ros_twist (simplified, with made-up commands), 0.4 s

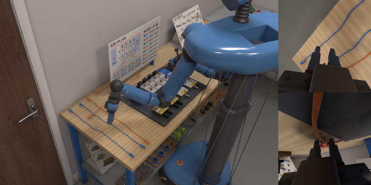R 627 26 18, 70 1 -72, -2 100 0, 25. L 99 692 117, -28 30 -91, 82 -43 -39, 23. Base. Camera -943 926 1279, 70 -28 -66, -35 -93 2

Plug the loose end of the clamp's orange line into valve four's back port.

right_twist: {linear: {x: 0.000, y: 0.000, z: 0.000}, angular: {x: 0.00, y: 0.00, z: 0.00}}
right_gripper: {position: 0.000}
left_twist: {linear: {x: 0.000, y: 0.000, z: 0.000}, angular: {x: 0.00, y: 0.00, z: 0.00}}
left_gripper: {position: 0.023}
cmd_vel: {linear: {x: 0.000, y: 0.000}, angular: {z: 0.000}}
